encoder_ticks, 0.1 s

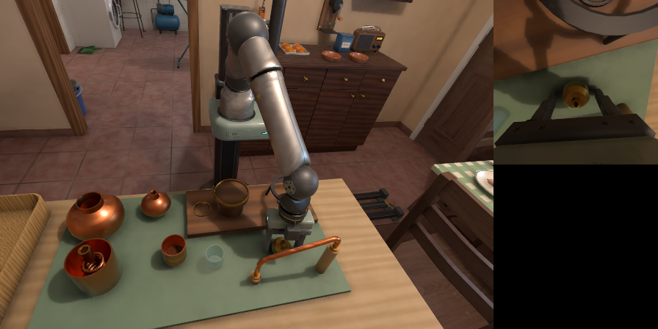R joints 14 50 25 88 -32 41 35, 651 23 832, 13 -3 -99, 17 99 -1, 74. Torso joints 502. Camera 960 -204 1429, -72 22 -66, 20 97 11
2203,2614,2329,3054,1687,2519,2445,74,502

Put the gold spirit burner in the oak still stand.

2204,2613,2329,3055,1687,2519,2444,38,502
